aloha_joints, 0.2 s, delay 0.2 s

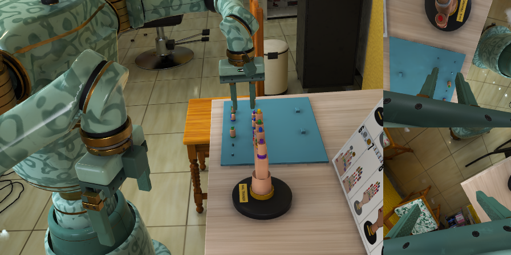R joints 93 69 -64 111 149 -141 97, 440 -363 1044, 0 0 -100, 0 100 0, 110. L joints 99 41 -91 108 -125 106 -40, 480 165 942, 2 -1 -100, -96 -28 -1, 34. Torso joints 280. Base. Camera 741 -744 1463, -36 77 -52, 93 36 -11
[1.735, 0.707, -1.588, 1.879, -2.181, 1.856, -0.706, 0.31, 1.624, 1.201, -1.117, 1.932, 2.606, -2.455, 1.686, 1.00, 0.280, 0.000, 0.000, 0.000]

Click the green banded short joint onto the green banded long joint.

[1.595, 0.895, -1.646, 2.023, -2.275, 1.714, -0.673, 0.31, 1.625, 1.200, -1.118, 1.933, 2.606, -2.456, 1.687, 1.00, 0.280, 0.000, 0.000, 0.000]
